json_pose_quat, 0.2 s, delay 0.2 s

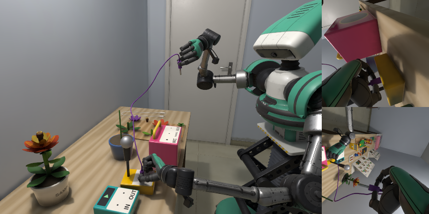R 528 21 439, 88 6 -48, -7 100 0, 2, tips 17 34 106, 20 58 107, 6 45 63, -10 43 56, -22 42 50. L 669 212 55, 90 -17 -40, 16 99 -6, 4, tips 17 -34 106, 18 -60 109, 6 -45 63, -10 -43 56, -22 -42 50. Base. Camera 584 789 527, 1 -94 -33, -100 -1 1
{"right": {"position": [0.528, 0.021, 0.439], "rotation": [0.512, -0.032, 0.858, 0.017], "gripper": 0.002, "thumb": [0.017, 0.034, 0.106], "index": [0.020, 0.058, 0.107], "middle": [0.006, 0.045, 0.063], "ring": [-0.010, 0.043, 0.056], "little": [-0.022, 0.042, 0.050]}, "left": {"position": [0.669, 0.212, 0.055], "rotation": [0.544, 0.052, 0.835, -0.067], "gripper": 0.004, "thumb": [0.017, -0.034, 0.106], "index": [0.018, -0.060, 0.109], "middle": [0.006, -0.045, 0.063], "ring": [-0.010, -0.043, 0.056], "little": [-0.022, -0.042, 0.050]}, "base": [0.000, 0.000, 0.000]}

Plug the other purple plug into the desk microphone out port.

{"right": {"position": [0.531, 0.033, 0.423], "gripper": 0.000, "thumb": [0.018, 0.041, 0.102], "index": [0.020, 0.050, 0.103], "middle": [0.007, 0.045, 0.063], "little": [-0.021, 0.042, 0.051]}, "left": {"position": [0.652, 0.215, 0.060], "rotation": [0.545, 0.053, 0.834, -0.067], "gripper": 0.020, "thumb": [0.017, -0.021, 0.108], "index": [0.017, -0.071, 0.108], "middle": [0.006, -0.044, 0.069], "ring": [-0.010, -0.041, 0.062], "little": [-0.021, -0.040, 0.055]}}
